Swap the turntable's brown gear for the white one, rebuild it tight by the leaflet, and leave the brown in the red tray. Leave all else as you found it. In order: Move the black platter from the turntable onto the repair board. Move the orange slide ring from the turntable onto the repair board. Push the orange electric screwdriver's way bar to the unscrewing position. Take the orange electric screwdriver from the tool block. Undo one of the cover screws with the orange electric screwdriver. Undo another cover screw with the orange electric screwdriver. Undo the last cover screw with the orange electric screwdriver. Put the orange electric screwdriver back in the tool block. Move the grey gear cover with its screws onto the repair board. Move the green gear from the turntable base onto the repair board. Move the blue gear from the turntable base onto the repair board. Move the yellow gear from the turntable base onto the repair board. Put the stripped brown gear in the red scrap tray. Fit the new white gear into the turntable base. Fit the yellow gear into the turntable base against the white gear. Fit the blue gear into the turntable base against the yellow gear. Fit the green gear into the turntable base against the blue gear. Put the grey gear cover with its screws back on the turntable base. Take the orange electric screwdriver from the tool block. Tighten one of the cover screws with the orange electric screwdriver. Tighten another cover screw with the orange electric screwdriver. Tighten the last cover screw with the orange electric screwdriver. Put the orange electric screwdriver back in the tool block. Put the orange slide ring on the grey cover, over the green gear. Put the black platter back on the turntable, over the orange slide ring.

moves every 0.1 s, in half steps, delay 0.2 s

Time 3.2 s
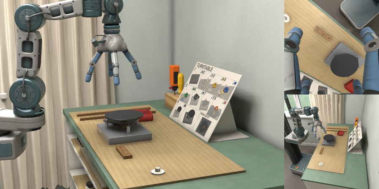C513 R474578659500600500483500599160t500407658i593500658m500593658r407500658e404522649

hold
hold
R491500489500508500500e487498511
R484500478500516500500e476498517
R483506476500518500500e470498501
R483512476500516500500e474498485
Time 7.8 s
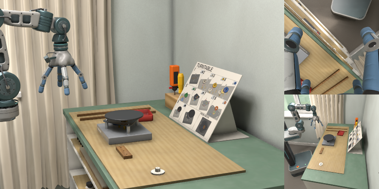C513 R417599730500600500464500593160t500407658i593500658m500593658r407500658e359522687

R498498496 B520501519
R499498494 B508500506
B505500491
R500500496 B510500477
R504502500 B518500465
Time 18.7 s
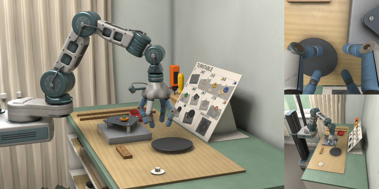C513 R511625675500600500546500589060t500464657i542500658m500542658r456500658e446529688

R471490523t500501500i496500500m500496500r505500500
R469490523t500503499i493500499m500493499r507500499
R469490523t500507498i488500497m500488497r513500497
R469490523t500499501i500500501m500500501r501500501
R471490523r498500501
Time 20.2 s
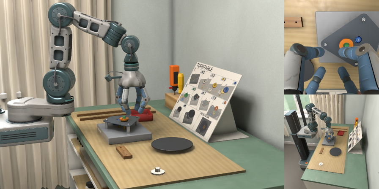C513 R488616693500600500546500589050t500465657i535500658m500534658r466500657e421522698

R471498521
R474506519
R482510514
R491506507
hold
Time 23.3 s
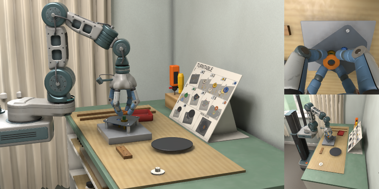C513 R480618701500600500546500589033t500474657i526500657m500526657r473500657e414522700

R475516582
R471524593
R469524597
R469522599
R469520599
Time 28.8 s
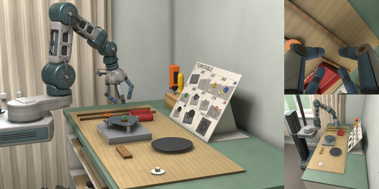C513 R476627793524595519596474506050t500466657i534500658m500535658r466500657e417522741

R535490532527554495500
R537490532529554495500
R535492532529552495500
R535492532529552495500
R537490532531552495500
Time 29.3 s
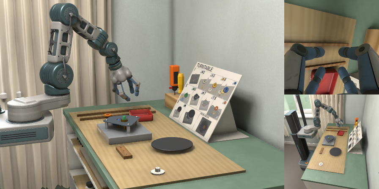C513 R486625801539588525585476453050t500466657i534500658m500535658r466500657e417523747

R535492532532550498500
R535492532534548498500
R535490532535548496500
R534490534535548496500
R535492532537546496500
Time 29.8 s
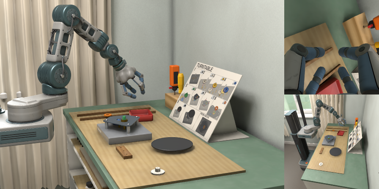C513 R496622810554579529553494415050t500466657i534500658m500535658r466500657e419525755

R535492532539546496500
R535492532539544496500
R534490534539544496500
R534492534541542496500
R535492532541540496500
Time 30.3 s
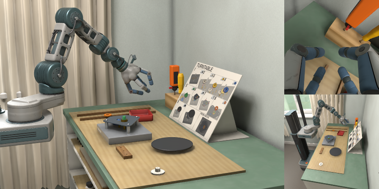C513 R505620818567569529518522404050t500466657i534500658m500535658r466500657e420528763

R535492532543538495500
R535492532543538495500
R527494525533528496500
R513496511516514498500
hold
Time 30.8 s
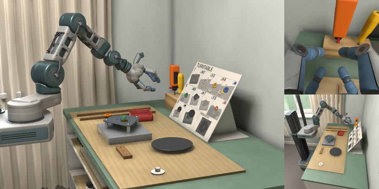C513 R515617827579555526486558420050t500466657i534500658m500535658r466500657e422536775

hold
hold
R511516505
R523532509
R531542510
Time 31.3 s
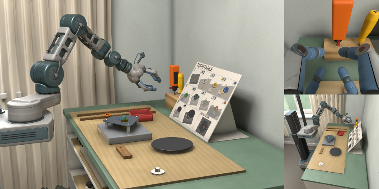C513 R517618827580554525485560421050t500466657i534500658m500535658r466500657e423537776

R529540509
R525530509
R523520509
R519510506
R515504506500498500500
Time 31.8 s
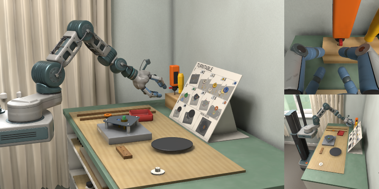C513 R524627830580554525485559421050t500466657i534500658m500535658r466500657e430544781

R513502506
R513500506
R514500504
R514500504
R510500501i503500501
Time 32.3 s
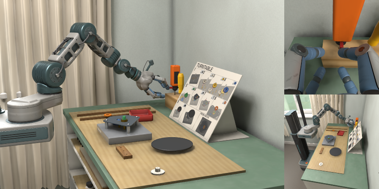C513 R527628831580554526485559421050t500466657i532500657m500535658r466500657e433546781

hold
R500498500i501500500
hold
hold
R485498494
R471492489t500494500i507500500m500505500r494500500
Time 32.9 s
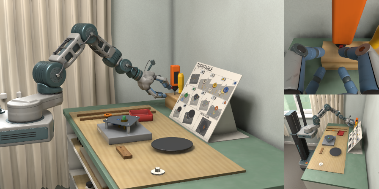C513 R529628831580554526485559421050t500466657i534500657m500535658r466500657e434547781

R474474485500500498500t500482500i518500500m500517500r482500500
R485454486t500482500i518500500m500518500r482500500
R495440487500500496500
R501434488503500494500
R503434488503500494500
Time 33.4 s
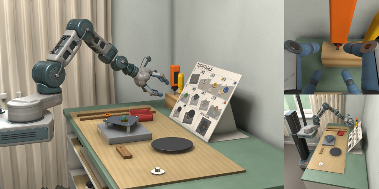C513 R524619828581552526487560421085t500448657i552500657m500552658r449500657e428540777

R506432487503502494500
R507432489501502494500
R513434493501500494500
R526438499503500494500
R536446502503500494500
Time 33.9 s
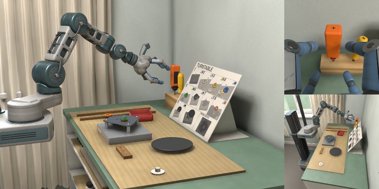C513 R526601826584547527490562422088t500447657i553500657m500554658r447500657e423533771

R541464509501500494500
R539480510
R523492509502500498500
hold
R500498500
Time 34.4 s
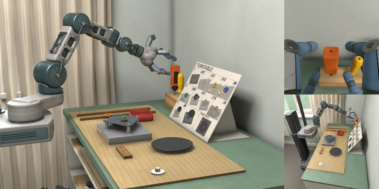C513 R535592827585544527492563423088t500447657i553500657m500554658r447500657e427535770

hold
hold
R509516505500506500500t500505500i495500500m500495500r505500500
R521532510500510500500
R526542515500510500500t500505500i495500500m500495500r505500500
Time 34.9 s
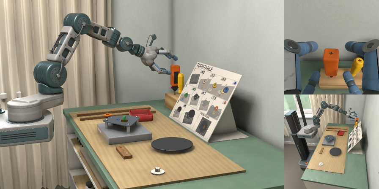C513 R536593827586544526491564424086t500448657i553500657m500553658r448500657e428536771

R525538511500508498500t500503499i495500499m500494499r505500499
R519528506t500509498i487500497m500486497r514500497
R516520504t500500501i499500500m500499500r501500500
R510510501t500498501i503500501m500503501r497500501
Rm500507502r493500502
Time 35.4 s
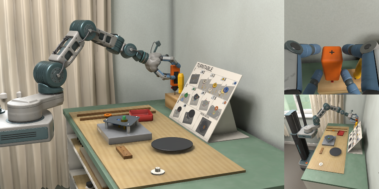C513 R541602830588543521487564424067t500457656i542500656m500542656r458500656e433543777

Rm500504501r496500501
Rt500505500i496500500m500495500r505500500
Rr505500500
Rt500505500i495500500m500494499r505500500
Rt500505500i495500500m500494500r505500500
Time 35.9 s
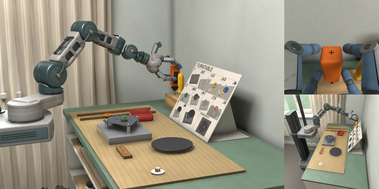C513 R542602830588543521487564424068t500457658i544500657m500544658r456500658e434544778

Rt500501500i495500500m500499500r505500500
Ri500500501r505500500
Rt500506498i493500498m500491497r507500498
Rt500514496i481500494m500478493r519500494
Rt500521492i469500487m500468487r530500487
Rt500522492i468500486m500466486r531500486
Ri469500487
Rt500520493r530500487
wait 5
R500498500
hold
hold
R500478500
R500454500500500500500
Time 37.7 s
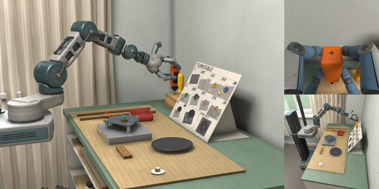C513 R542603830588543521487564424059t500462656i539500657m500540657r462500657e434544778

R498424500
R498406500
R496408500
R490422497
R469448488
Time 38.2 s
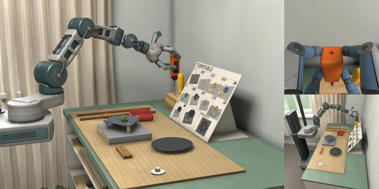C513 R542584830587544521487564424059t500462656i539500657m500540657r462500657e431539774

R446470478
R437486455500498500500
R439494431500494500500
R448500408500488500500
R453500396500484500500
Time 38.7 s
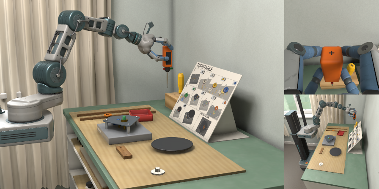C513 R529577822587543524489564424059t500462656i539500657m500540657r462500657e419529764

R460500391500482502500
R464502389500480502500
R466502388500480502500
R468502386500480502500
R468500388500480502500
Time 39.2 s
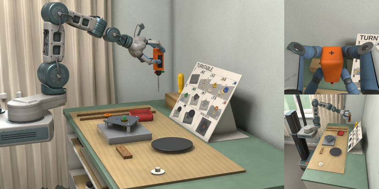C513 R518577794582543538502564423059t500462656i539500657m500540657r462500657e405522739

R470500388500480502500
R470500388502480500500
R468502388502480500500
R468502388500480502500e493512441
R470500388500480502500i469501487m501468487r530501487e505506434
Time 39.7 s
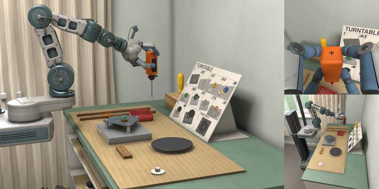C513 R509577766574543552515564425059t500462656i539500657m500540657r462500657e395525721

R470500388500480500500i469501487m501468487r530501487e513500417
R468500388502478500500i469501487m501468487r530501487e522492414
R466500388502478500500i469501487m501468487r530501487e531486421
R468500390502480500500i469501487m501468487r530501487
R469502396502480500500i469501487m501468487r530501487
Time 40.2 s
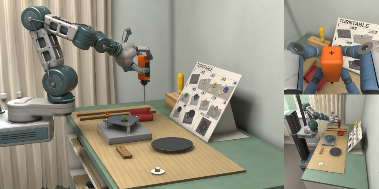C513 R500578737564543564528564429059t500462656i539500657m500540657r462500657e398524702

R473506402502482502500i469501487m501468487r530501487e536486409
R478512423500488502500i469501487m501468487r530501487e519492420
R484516446t500519494i469501487m502468487r530501487e506496442
R491518473i469501487m502468487r530501487e504498464
R495518487i469501487m502468487r530501487e504498478
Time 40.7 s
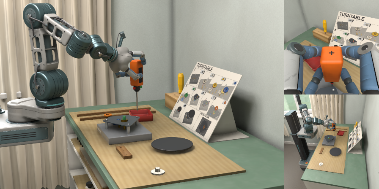C513 R493580715556543571536564433059t500462656i539500657m500540657r462500657e404522683

Ri469501487m502468487r530501487e503500488
Ri469501487m502468487r530501487
Ri469501487m502468487r530501487
R500500500i469501487m502468487r530501487
Ri469501487m502468487r530501487
R500502500i469501487m502468487r530501487
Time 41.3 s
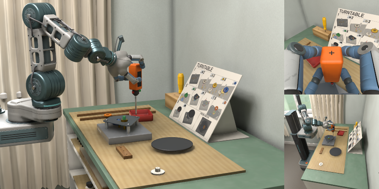C513 R492583713555543571536565433059t500462657i539500657m500540657r462500657e405522680

R500504500i469501487m502468487r530501487
R500508500i469501487m502468487r530501487e501500488
R500510500i469501487m502468487r530501487e502500486
R498510500i469501487m502468487r530501487e502500486
R500512500500500500500i469501487m502468487r530501487e503500488
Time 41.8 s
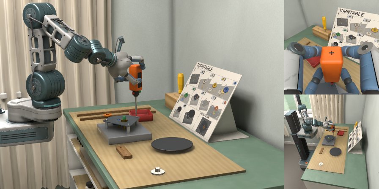C513 R493584714555543571536565433059t500462657i539500657m500540657r462500657e405521679

R500516500i469501487m502468487r530501487e505502489
R500520498i469501487m502468487r530501487e505502489
R500522500t500520493e507502489
hold
hold
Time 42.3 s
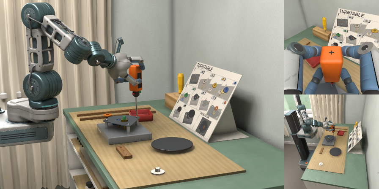C513 R492584714556541572538564433059t500461657i539500657m500539657r463500657e405521676

hold
R504522498
hold
hold
hold
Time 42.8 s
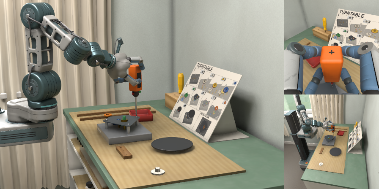C513 R492584713556541572538564433059t500462656i539500657m500539657r463500657e405521676

hold
hold
hold
hold
hold
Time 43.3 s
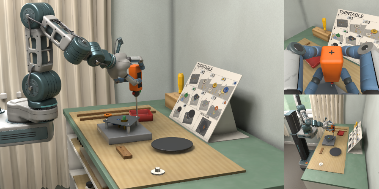C513 R492584713556541572538564434058t500462656i539500657m500539657r463500657e405521676

hold
R504524502
R502524500
hold
hold
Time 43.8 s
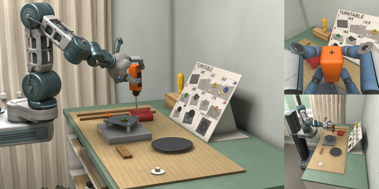C513 R492584714556541572538565434058t500462656i539500657m500539657r463500656e405521676

hold
hold
hold
hold
hold
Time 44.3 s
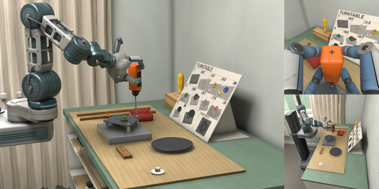C513 R492584713556541572538565434058t500462656i539500657m500539657r463500656e404521676

R504524500
hold
hold
hold
hold
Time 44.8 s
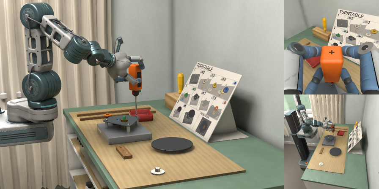C513 R492584713556541572538564433058t500462656i539500657m500539657r463500656e404521676

hold
hold
hold
hold
hold
